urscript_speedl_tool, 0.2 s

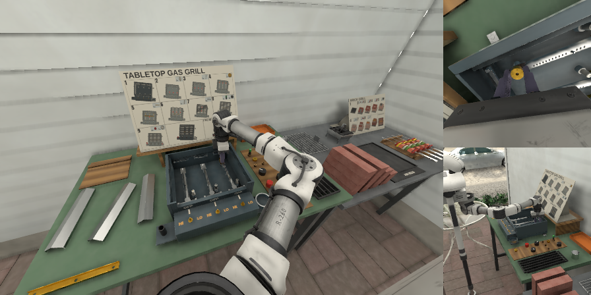R 2 509 563, 0 100 0, 14 0 -99, 26. Base. Head -19 38. Camera 1443, 0 62 79, 100 0 0

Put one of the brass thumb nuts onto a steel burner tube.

speedl(in_tool([0.001, 0.002, 0.000, 0.01, 0.01, 2.13]), a=5)
rq_move(254)
set_base([0.000, 0.000, 0.00])
set_head([0.00, 0.00])
